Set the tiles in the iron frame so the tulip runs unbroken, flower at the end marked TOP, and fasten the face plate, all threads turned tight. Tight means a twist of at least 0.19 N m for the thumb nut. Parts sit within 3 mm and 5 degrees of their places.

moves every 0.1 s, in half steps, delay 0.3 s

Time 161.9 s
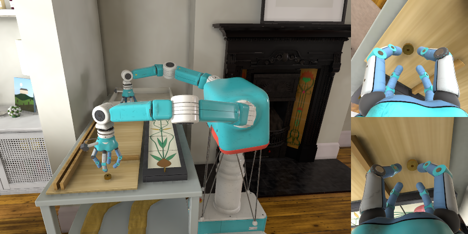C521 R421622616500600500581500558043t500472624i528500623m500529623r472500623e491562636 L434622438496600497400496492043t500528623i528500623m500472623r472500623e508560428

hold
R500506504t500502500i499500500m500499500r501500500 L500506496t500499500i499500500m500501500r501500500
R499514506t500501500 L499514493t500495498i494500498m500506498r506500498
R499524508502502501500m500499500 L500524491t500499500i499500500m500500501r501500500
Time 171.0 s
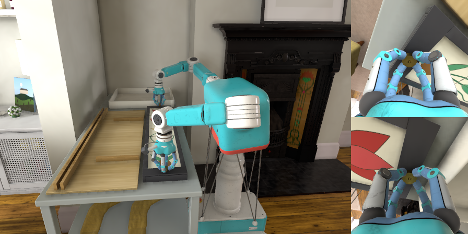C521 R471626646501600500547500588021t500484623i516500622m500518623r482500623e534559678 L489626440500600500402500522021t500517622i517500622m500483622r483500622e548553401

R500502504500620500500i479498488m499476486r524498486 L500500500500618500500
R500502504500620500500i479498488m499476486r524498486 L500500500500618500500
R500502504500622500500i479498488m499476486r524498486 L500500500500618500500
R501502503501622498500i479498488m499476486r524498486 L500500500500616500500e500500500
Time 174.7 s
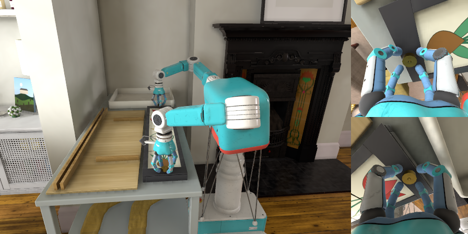C521 R471626647500600500593500536039t500474623i527500623m500526623r473500623e534557678 L490626440500600500436500577039t500526623i527500623m500473623r474500623e548553401

R502498501500380500500 L502498501500380500500
R500496500500380500500 L500496500500382500500
R500498500500382500500 L500496500500382500500
R502498501502382501500e501496498 L502496501500380500500e498494504
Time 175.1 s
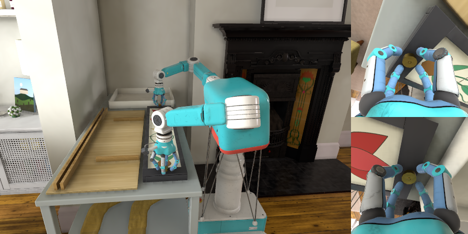C521 R471626647500600500530500595039t500474623i527500623m500526623r473500623e534558678 L489626440500600500400500498039t500526623i527500623m500473623r474500623e548553401

R502498501502380501500 L502498501500380500500
R501496498499380502500t500504500i497500501m500495500r504500500 L502498501500380500500t500496500i497500500m500503500r503500500
R503498499500380500500t500505500i496500501r505500500 L503498499500380500500t500495500i496500500m500504500r504500500
R502498501500380500500t500505500i496500500m500495500r505500500 L503498499500380500500t500495500e498492504
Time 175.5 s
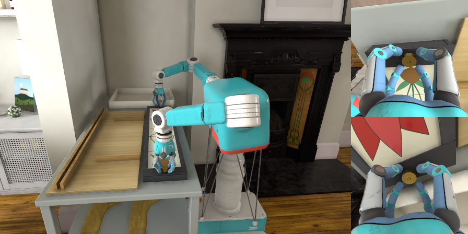C521 R471626647500600501445500583039t500474623i527500623m500526623r473500623e534559678 L489626440500600500438500421039t500526623i527500623m500473623r474500623e548552402

R502498501500380500500t500505500i494500500m500494500r505500500 L501498498500380500500t500495500i496500500m500504500r504500500
R500498500499390502500t500505500i494500500m500495500r505500500 L500496500500390500500t500495500i496500500m500504500r504500500
R500498500500432500500t500505500i495500500m500494500r505500500 L502498501501432498500t500495500i496500500m500504500r504500500
R500496500502484501500t500501500i494500500m500494500r505500500 L502498501500484500500t500501500i496500501m500504501r504500501
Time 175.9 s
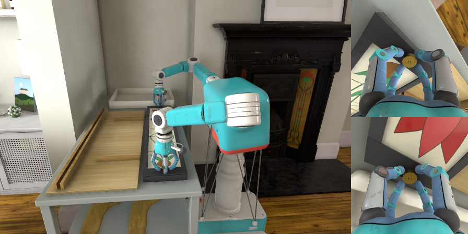C521 R471626647500600500400500509029t500479623i523500623m500522623r478500623e534559678 L490626440500600500523500403031t500521623i524500623m500477623r477500623e548551402

R502498501500546500500i499500499m500499499r505500500 L500498500500546500500t500501499i496500500m500504500r504500500
R502498501500596500500t500506498i493500497m500493497r506500498 L500498500500596500500i500500501m500499500r505500500
R502498501500616500500t500513494i484500492m500484491r514500492e499494497 L502498501500616500500t500492497i491500496m500509496r509500496e500500500
R500498500500618500500t500518491i476500486m500476486r522500486 L502498501500620500500t500485494i482500491m500518491r517500491
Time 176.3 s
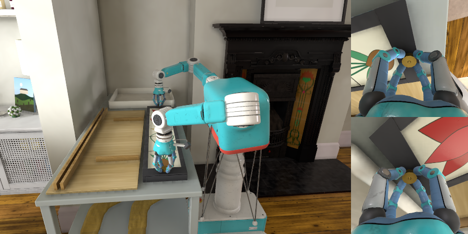C521 R471626647500600500403500474023t500481624i519500624m500518624r482500624e534560679 L489626440500600500555500416026t500520624i520500623m500480624r481500624e548551402

R500496500498620499500t500518490i475500485m500475485r523500486 L502498501500620500500t500484493i479500488m500521489r521500488
R500496500498620499500 L502498501500620500500t500487494i482500491m500518491r518500490
R500496500500620500500i476500486 L502496501500620500500t500486493i481500490m500520489r520500489e500500500
R500496500500620500500 L502496501500620500500t500485492i480500489m500521488r521500488
